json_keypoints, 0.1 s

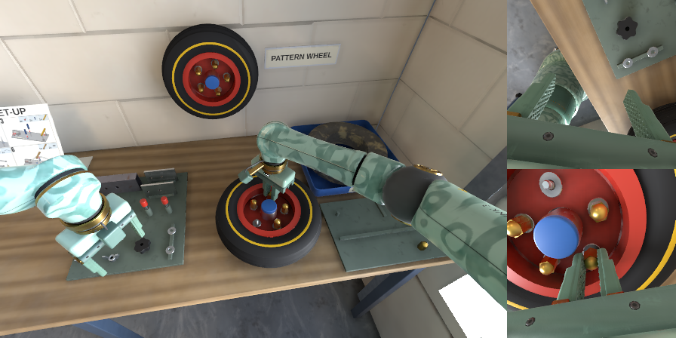R 530 -126 103, 0 -1 -100, 78 63 0, 17. L 374 227 187, -1 0 -100, 77 -64 0, 87. Base. Head -9 47. Camera 111 -12 674, 67 -10 -73, -15 -99 0
{"right": {"points": [529.1, -125.1, 223.1, 515.3, -137.3, 103.2, 543.7, -114.4, 103.1]}, "left": {"points": [374.7, 227.4, 306.8, 415.2, 193.3, 186.7, 332.9, 261.0, 187.0]}, "base": [0.0, 0.0, 0.000], "head": [-0.151, 0.822]}

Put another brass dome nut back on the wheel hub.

{"right": {"points": [529.9, -125.1, 222.7, 514.3, -128.6, 102.8, 545.4, -123.3, 102.7]}, "left": {"points": [374.6, 227.2, 306.9, 415.1, 193.1, 186.8, 332.9, 260.8, 187.0]}, "base": [0.0, -0.1, 0.000], "head": [-0.154, 0.821]}
